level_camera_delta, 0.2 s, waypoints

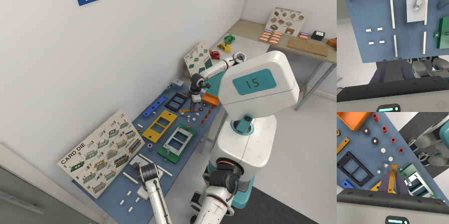R 177 876 795, 0 100 0, 13 0 -99, 20. L -64 894 253, 0 100 0, 52 0 86, 44. Base. Camera 1896, 1 75 66, 100 -2 0

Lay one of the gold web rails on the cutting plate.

R487480444499537500480 L500500500500500500500 B500500500
